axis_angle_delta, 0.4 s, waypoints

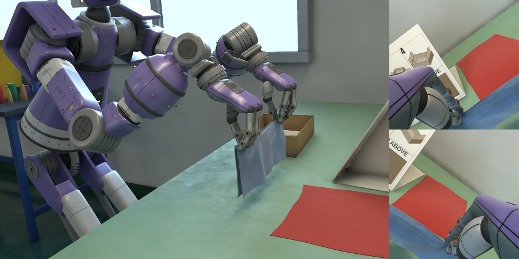R 624 -179 957, 0 0 -100, 100 0 0, 0, tips 14 39 124, 22 50 125, 2 48 125, -13 47 122. L 624 27 959, 0 0 -100, -100 0 0, 0, tips 15 -38 125, 22 -50 126, 4 -49 125, -13 -47 122. Base. Camera 988 -957 1228, -51 82 -27, 86 51 -8

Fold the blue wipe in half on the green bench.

right position: -1.0 0.0 -2.0; rotation: 0.04 -1.00 0.00 2.5; thumb: 0.5 3.6 -1.8; index: -0.4 -2.2 -1.1; middle: 0.3 -1.0 -0.5; ring: 0.0 0.1 0.0
left position: -0.9 0.1 -2.0; rotation: 0.05 -1.00 0.00 2.5; thumb: 0.5 -3.6 -1.8; index: -0.4 2.2 -1.1; middle: 0.1 0.9 -0.5; ring: 0.0 0.0 0.0
base: 0.0 0.0 0.0
